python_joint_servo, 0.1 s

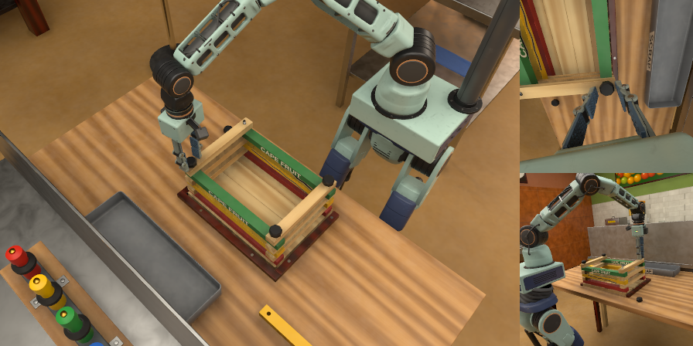R joints 59 51 46 81 -38 64 -107, 526 -301 181, 0 0 -100, 99 17 0, 41. Torso joints 403. Base. Camera 940 347 1154, -42 -40 -81, -68 73 -1
arm.servo_j([1.032, 0.888, 0.806, 1.411, -0.668, 1.122, -1.864])
arm.gripper.move(0.041)
torso.move(0.403)
base.move(0.000, 0.000, 0.000)

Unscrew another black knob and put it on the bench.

arm.servo_j([0.995, 0.859, 0.736, 1.416, -0.608, 1.096, -1.590])
